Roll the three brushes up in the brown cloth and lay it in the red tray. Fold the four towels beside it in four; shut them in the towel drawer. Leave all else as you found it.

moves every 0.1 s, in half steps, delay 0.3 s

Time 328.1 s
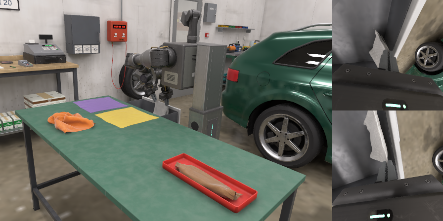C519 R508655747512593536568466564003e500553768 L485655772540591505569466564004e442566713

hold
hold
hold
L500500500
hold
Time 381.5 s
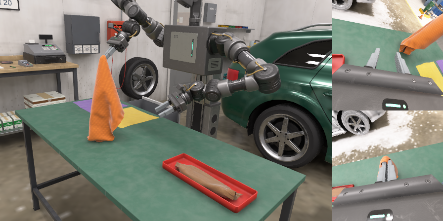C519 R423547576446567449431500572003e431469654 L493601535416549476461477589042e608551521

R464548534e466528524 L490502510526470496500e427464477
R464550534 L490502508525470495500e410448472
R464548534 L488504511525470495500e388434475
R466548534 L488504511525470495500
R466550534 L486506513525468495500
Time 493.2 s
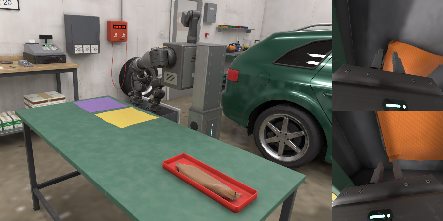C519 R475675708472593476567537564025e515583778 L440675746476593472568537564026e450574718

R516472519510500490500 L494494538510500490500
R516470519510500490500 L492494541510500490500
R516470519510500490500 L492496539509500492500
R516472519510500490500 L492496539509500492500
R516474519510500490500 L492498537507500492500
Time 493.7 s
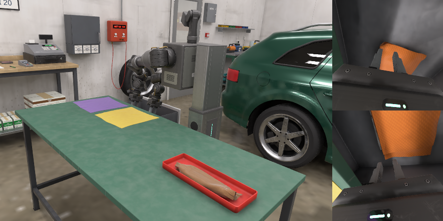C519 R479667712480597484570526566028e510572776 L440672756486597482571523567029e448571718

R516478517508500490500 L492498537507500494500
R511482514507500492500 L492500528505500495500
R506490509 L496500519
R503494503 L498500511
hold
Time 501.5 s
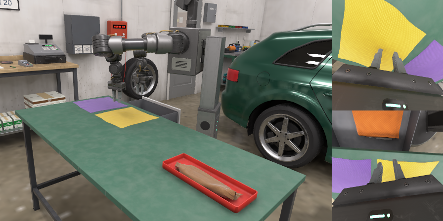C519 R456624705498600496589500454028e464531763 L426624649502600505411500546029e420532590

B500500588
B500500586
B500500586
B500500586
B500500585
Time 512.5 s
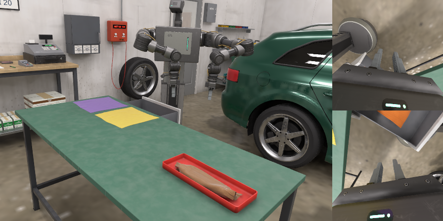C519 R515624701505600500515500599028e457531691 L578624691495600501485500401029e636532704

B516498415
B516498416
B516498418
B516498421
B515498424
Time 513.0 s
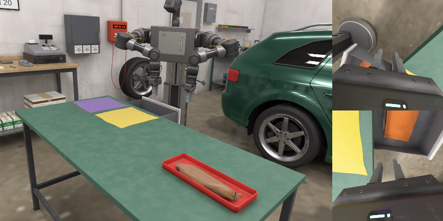C519 R482624700504600498546500589028e423531708 L538624670495600502454500411029e597532664

B515498427
B513499432
B512499436
B512499439
B511499443
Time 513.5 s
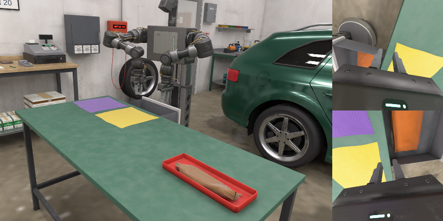C519 R452624708504600497570500572028e399531732 L498624663496600503430500428029e552532640

L502500500 B510499448
B509499454
R502498500 B508499460
B506499466
B505499471
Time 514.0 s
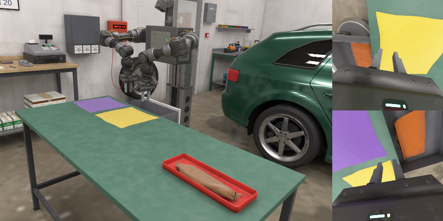C519 R431624720503600496584500554028e384531758 L465624666497600504415500447029e510532631

R502500500 B504499477
L502500500 B503499484
R502500498 B502499490
hold
hold
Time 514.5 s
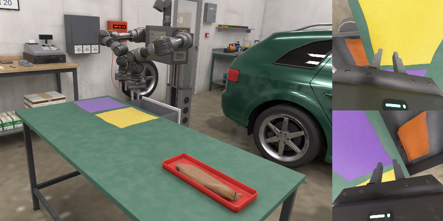C519 R423624727502600496590500545028e381531768 L451624670497600504410500455029e495532630

L502498500
hold
hold
hold
hold
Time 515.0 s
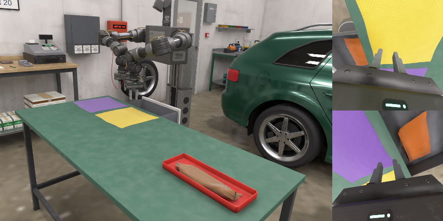C519 R422624728502600496590500543028e380531769 L450624670497600505410500457029e493532630

R495502505500498500500 L497502507 B500500500
R488504513 L495504513500498500500
R477510525500494500500 L487508527500494500500
R465514536500492500500 L482512541500490500500
R451518549500488500500 L474518559500488500500
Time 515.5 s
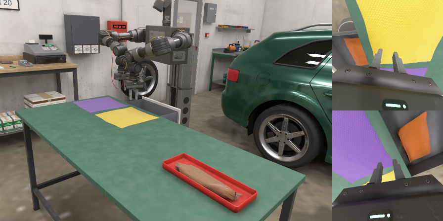C519 R421624729502600496590500544028e380531770 L449624671497600505410500457029e492532630

R439522560500486500500 L468520570500486500500
R435524567500484500500 L464524581500484500500
R435526567500482500500 L463526586500482500500
R435526567500482500500e469504584 L464526588500482500500e427524559
R434526565500484500500e473502584 L463526586500482500500e426516565
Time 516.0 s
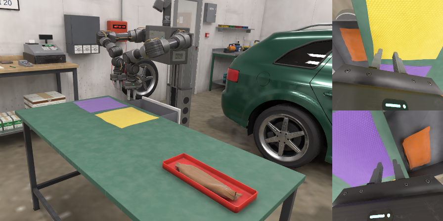C519 R411628739503600496586500551028e374533781 L444628683497600504414500449029e483536635

R434524565500484500500e475502585 L465524583500484500500e427502569
R436524565500484500500e481504584 L468524579500484500500e437508567
R445520557498486500500e487500570 L471520566500486500500
R455516547498488500500e492502557 L478516552500490500500
R469510529500492500500 L485510534500494502500
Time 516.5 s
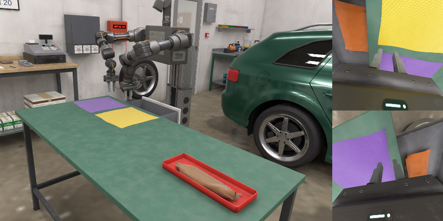C519 R395634755503600496578500563028e367535801 L435634704497600504423500437029e465541650

R481506518 L492506520500496502500
L496504509
hold
R500500500
hold
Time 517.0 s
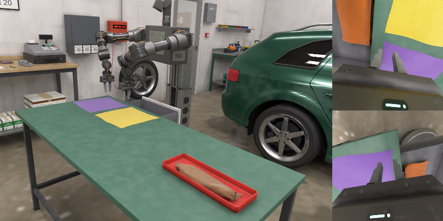C519 R386638764504600496573500569028e364535814 L431638714496600504427500431029e457544661

hold
R500504500 L500504500
R498510498 L500508500
R496518499 L498518498
R494526499 L497526497
R496536501 L497536497
R496540499 L498540498
R500540500 L500540500
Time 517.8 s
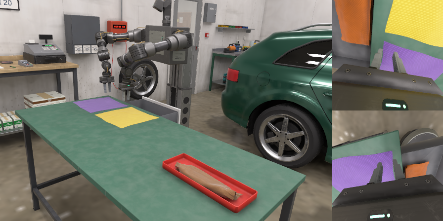C519 R386640764504600496573500568028e365538814 L430640714496600504427500431029e457547661

R500534500 L500534500
R500524500 L500524500
R500514500500498500497 L500514500500500500497
R500506500 L500506500500500500496
R498504500500500500496 L500506498500500500508
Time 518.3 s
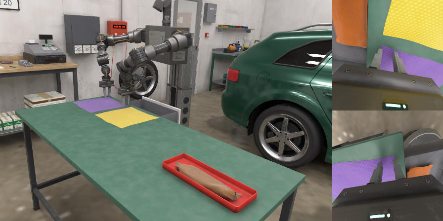C519 R385649764504600496573500568028e366544813 L430649713496600504427500431029e458553663

R498504498 L498504498500500500497
R498504498500500500497 L497504497
R498504498
R498504498500500500497 L497504497500500500497
hold
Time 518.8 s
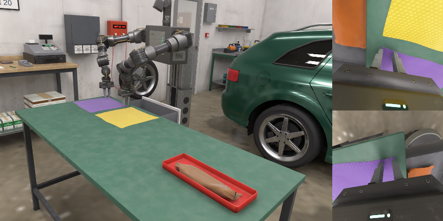C519 R385650764504600496573500569024e366544813 L430650713496600503427500431027e458553663

R498504498500500500497 L497504497500500500497
hold
R498504498500500500497 L498504498502500500497
hold
R498504500 L498504498500500500497
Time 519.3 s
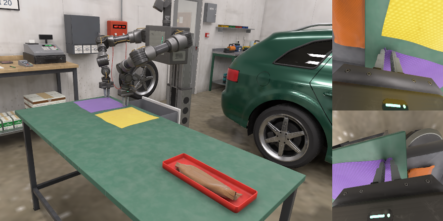C519 R385650763503600496572500569016e366544813 L429650713496600503427500431017e458553663

R498504500
hold
hold
R496504499500500500497 L500504498500500500497
R495504497500500500508 L497504497
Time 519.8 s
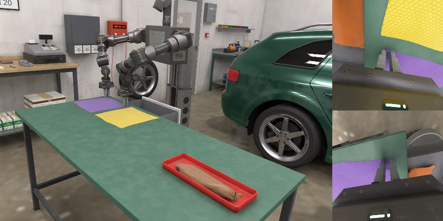C519 R384650763503600496572500569013e366544812 L429650713496600503427500431012e458553663

R495504497 L497504495
R496504499502500500497
R498504500
hold
R500504502500500500497
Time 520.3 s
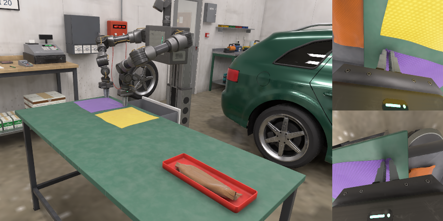C519 R384650762503600496572501569011e366544812 L429650712496600503427500431009e458553663

hold
hold
L500504498500500500497
R498502502 L500502498500500500506
R498502502500500500506
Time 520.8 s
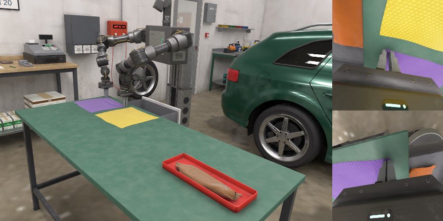C519 R384650762503600496572500569002e366544812 L429650712496600504427500432009e458553663

hold
hold
L500502498500500500506
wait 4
R500498502502500500500 L502498498500498498500
R500494502 L502494498
R500484502503500497500 L502484500502500498500
R500474502505500495500 L504474499505500495506
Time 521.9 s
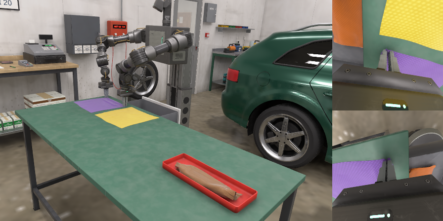C519 R384650762503600496572501569002e366544812 L428649712496600504427500432006e458553663

R503460503507500492500e496466489 L507462503507500492506
R505452503510500490500 L507454505510500490506e497466488
R508450507512500487500 L510450510512500487500
R510450508514500487500 L513448512513500485500
R515452511514500487500 L517450515513500485500
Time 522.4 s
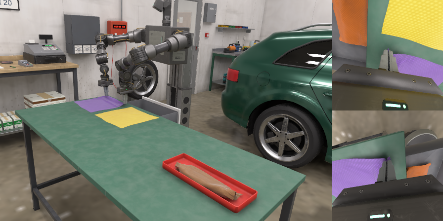C519 R384643763508600500572494569002e365538811 L429642713501600508428506431002e458548660

R517450511514500487500 L519452514514500487500
R519452514514500487500 L522454516512500487500
R520452516514500487500 L522454518512500487500
R523454520512500487500 L523456520512500487500e499468494
R523456520510500490500 L525458521510500490500e497458495
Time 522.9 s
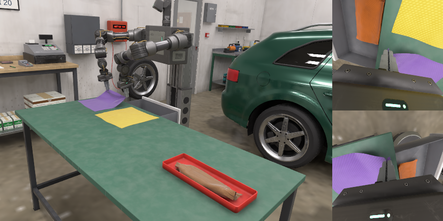C519 R387631765519598511571479567002e365531809 L433630716512598518429521433002e459542657

R525460523510500490500 L527460523508500490500e501464494
R527464523508500490500 L530462524509500492500e501476494
R527468521509500492500 L527468523509500492500e501490496
R522476518507500494500 L523474520507500492500e505494495
R515484513e500484500 L515484513505500495500e502500498
